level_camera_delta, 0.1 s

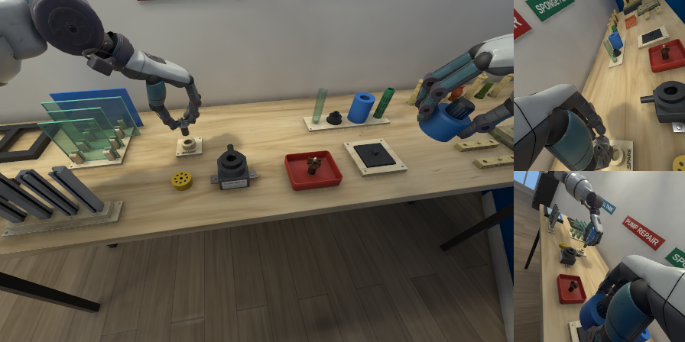R 334 219 311, -18 98 10, -86 -21 46, 49, tips 21 22 153, 30 93 155, 5 91 155. L -188 313 447, 0 100 0, -76 0 -65, 26, tips 21 -33 153, 30 -79 155, 6 -79 154. Camera 1264, 0 75 66, 100 0 0

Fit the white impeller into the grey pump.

R500500500500500500485t503545486i500471492m502483495 L514462488500500500485t501488498i500508498m500503499
